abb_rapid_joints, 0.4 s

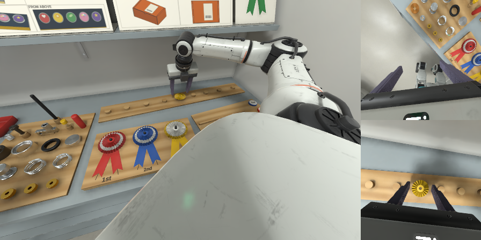R joints 107 81 -104 102 76 -81 59, 476 -509 53, 27 -21 -94, -60 -80 0, 73. L joints 132 44 -99 103 -55 103 -102, 382 198 248, 0 0 -100, 30 -95 0, 128. Torso joints 285. Base. Head -52 46. Camera 120 -63 415, 43 -55 -72, -78 -62 0
T_ROB_R: MoveAbsJ [106.8,80.6,-104.0,101.6,76.2,-81.4,58.8], vmax, fine, tool0;
T_ROB_R: g_MoveTo 72.9;
T_ROB_L: MoveAbsJ [132.3,44.3,-98.8,103.2,-55.3,103.3,-101.6], vmax, fine, tool0;
T_ROB_L: g_MoveTo 128.0;
Set_torso [284.7];
Set_base [0.0,0.0,0.0];
Set_head [-51.7,45.9];

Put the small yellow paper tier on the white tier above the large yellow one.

T_ROB_R: MoveAbsJ [106.3,80.7,-104.2,101.8,75.7,-80.7,59.2], vmax, fine, tool0;
Set_base [-0.1,-0.1,0.0];
Set_head [-51.6,45.8];
